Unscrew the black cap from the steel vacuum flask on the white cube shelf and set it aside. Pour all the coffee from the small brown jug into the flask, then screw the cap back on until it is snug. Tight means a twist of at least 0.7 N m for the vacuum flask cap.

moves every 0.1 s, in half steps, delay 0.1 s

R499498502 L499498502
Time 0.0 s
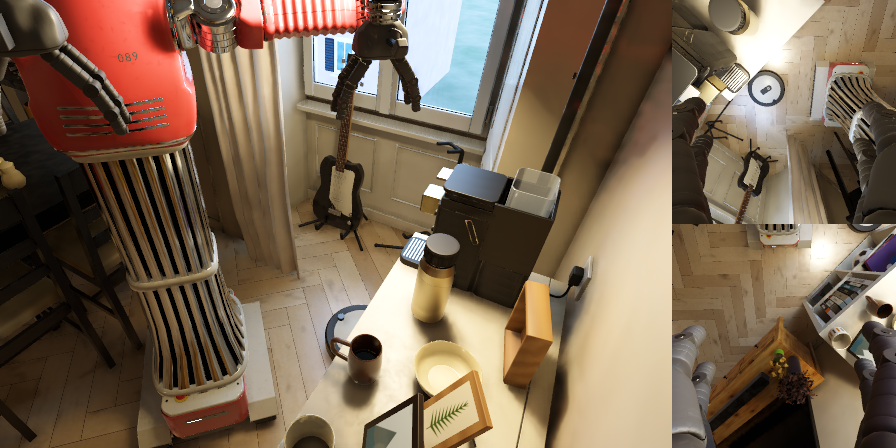C539 R409562370500600500596500526126t518426647i518574647m482574647r482426647e330516384 L516580434500600500404500474126t518574647i518426647m482426647r482574647e519555508

R502504505499498497500t500504500i500496500m500496500r500504500 L503502499500502500500t500496500i500504500m500504500r500496500
R507516509496494494500t500507500i500493500m500493500r500507500 L510508497500506500500t500493500i500508500m500508500r500492500
R517536516492486488500t500510500i500491500m500491500r500509500 L520522493500514500500t500490500i500510500m500510500r500490500
R529558524486478481500t500510500i500491500m500491500r500509500 L532536489500520500500t500490500i500510500m500510500r500490500
R539576533482472476500t500506502i500488503m500488503r500512503 L541546484500526500500t500491500i500510500m500510500r500490500
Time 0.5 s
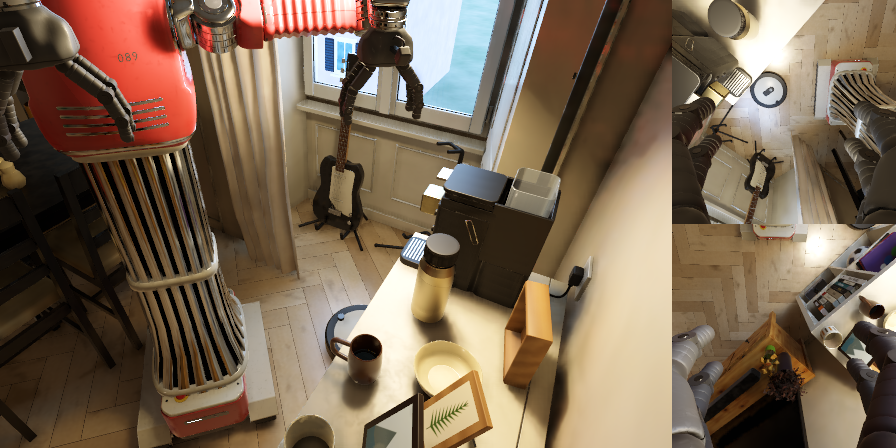C539 R413569373508600494593494536110t518437647i518563647m482563647r482437647e327519382 L520585432500600500402500482110t518563647i518437647m482437647r482563647e519555509

R544588537480470470500t500495500i500501500m500501500r500499500e480540479 L549552481500530500500t500494500i500510500m500510500r500490500
R544590537480468470500t500497499i500500499m500500499r500500499e481538482 L549556479498532499500t500495500i500510500m500510500r500490500
R544592537480466470500t500501499i500501498m500501498r500499498e488546480 L549556481498532499500t500494500i500504500m500504500r500496500
R545594539480466468500t500505499e493554480 L550556481499534497500t500493500i500504500m500504500r500496500
R545596537480466468500t500514501i500483501m500483501r500517501 L551558479501534498500t500500501i500507500m500507500r500493500
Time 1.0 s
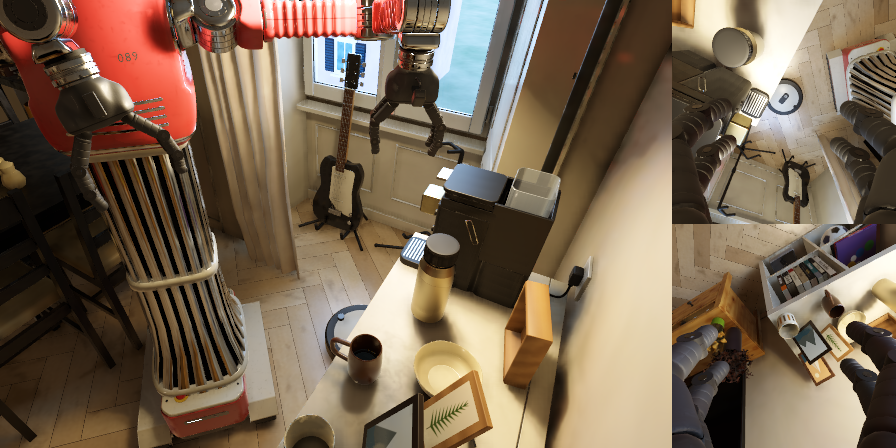C539 R426594382538591483575481563105t518438647i518560647m482560647r482440647e324531376 L533600427500600500401500512088t518552647i518448647m482448647r482552647e520559505

R544594535480466470500t500502500i500500499m500500499r500500499 L549558479500532500500t500490500i500524498m500524498r500476498
R546594536478466470500i500503500m500503500r500497500 L549556479498532499500t500501500i500500499m500500499r500500499
R545594537478468468500i500508499m500508499r500492499 L549556479498532499500t500499499i500494500m500494500r500506500
R545596537480468468500 L550556481499532497500
R545594533480468470500 L549556481501532498500i500495500m500495500r500505500
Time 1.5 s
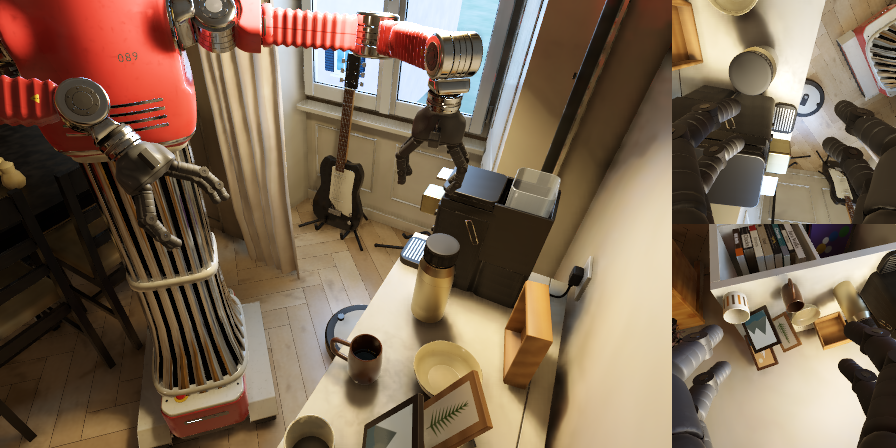C539 R439619392566573484546478586102t518441647i518559647m482559647r482441647e326553373 L547616421500600500408500540082t518550647i518452647m482452647r482548647e520567498

R547598534478466470500 L551558479501534498500
R547596534478466468500 L547552480498530499500
R545596533478468468500 L539544483498526499500
R543598532478468470500 L528530490499520497500
R545594529478470470500 L517516494501512498500
